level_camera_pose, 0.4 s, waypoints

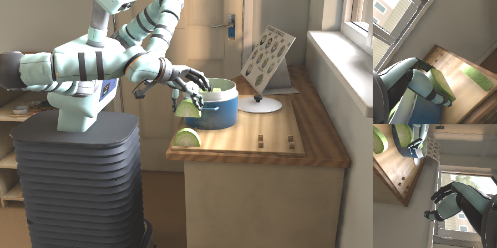R 31 324 1044, 76 64 -11, 36 -27 89, 31, tips 13 18 105, 18 61 105, 3 62 106. L -10 469 1313, 16 99 -4, -96 16 23, 77, tips 12 6 104, 17 -84 106, 3 -83 106. Base. Camera 589, -1 37 93, 100 3 0
R508581511576564489536473589031t500500500i500500500m500500500 L497617578516599496404516523077t500500500i500500500m500500500 B500500500

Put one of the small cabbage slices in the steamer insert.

Rt499500500 L499604589513599490425516564062t502479502i500508502m500505500
